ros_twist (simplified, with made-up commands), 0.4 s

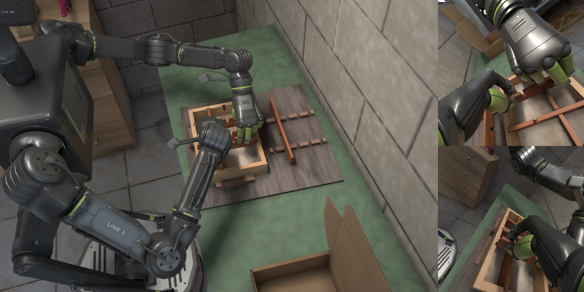R 384 18 93, -7 16 -99, 2 99 16, 2, tips 16 36 124, 24 53 125, 9 53 126, -10 42 56, -22 41 51. L 493 15 92, -8 -7 -99, -6 100 -7, 2, tips 15 -37 124, 24 -53 125, 7 -54 125, -10 -43 56, -22 -42 51. Base. Camera 389 -744 1021, 3 62 -78, 98 -17 -10

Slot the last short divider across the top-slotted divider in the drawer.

right_twist: {linear: {x: 0.001, y: -0.001, z: -0.005}, angular: {x: -0.01, y: 0.00, z: 0.00}}
right_gripper: {position: 0.000}
right_thumb: {thumb_x: -0.001, thumb_y: 0.003, thumb_z: -0.001}
right_index: {index_x: 0.000, index_y: 0.000, index_z: 0.000}
right_middle: {middle_x: 0.002, middle_y: -0.002, middle_z: -0.003}
right_ring: {ring_x: 0.000, ring_y: 0.000, ring_z: 0.000}
right_little: {little_x: 0.000, little_y: 0.000, little_z: 0.000}
left_twist: {linear: {x: 0.001, y: -0.002, z: -0.005}, angular: {x: 0.00, y: 0.00, z: 0.00}}
left_gripper: {position: 0.000}
left_thumb: {thumb_x: 0.001, thumb_y: -0.002, thumb_z: -0.001}
left_index: {index_x: -0.001, index_y: 0.002, index_z: -0.002}
left_middle: {middle_x: 0.000, middle_y: 0.000, middle_z: 0.000}
left_ring: {ring_x: 0.000, ring_y: 0.000, ring_z: 0.000}
left_little: {little_x: 0.000, little_y: 0.000, little_z: 0.000}
cmd_vel: {linear: {x: 0.000, y: 0.000}, angular: {z: 0.000}}
